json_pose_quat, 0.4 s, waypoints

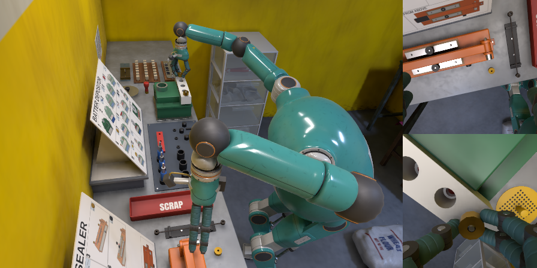R 568 -512 140, -2 -1 -100, 87 -50 -1, 18, tips 0 -17 146, 12 19 146, -12 16 145. L 393 464 301, 0 0 -100, 0 -100 0, 126, tips 0 75 145, 12 -74 147, -12 -74 147. Base. Camera 397 858 862, 2 -78 -63, -99 -8 7
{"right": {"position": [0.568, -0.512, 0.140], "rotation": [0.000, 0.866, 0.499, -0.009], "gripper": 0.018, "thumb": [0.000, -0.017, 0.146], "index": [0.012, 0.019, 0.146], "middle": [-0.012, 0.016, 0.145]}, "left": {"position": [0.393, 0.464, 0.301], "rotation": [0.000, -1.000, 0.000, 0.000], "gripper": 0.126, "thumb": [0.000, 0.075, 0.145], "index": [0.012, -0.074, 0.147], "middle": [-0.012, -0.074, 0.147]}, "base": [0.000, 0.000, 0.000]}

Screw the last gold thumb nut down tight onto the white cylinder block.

{"right": {"position": [0.573, -0.510, 0.142], "rotation": [0.004, 0.999, 0.045, -0.005], "gripper": 0.003, "thumb": [0.000, -0.002, 0.140], "index": [0.012, 0.011, 0.143], "middle": [-0.012, 0.012, 0.144]}, "left": {"position": [0.394, 0.464, 0.301]}}
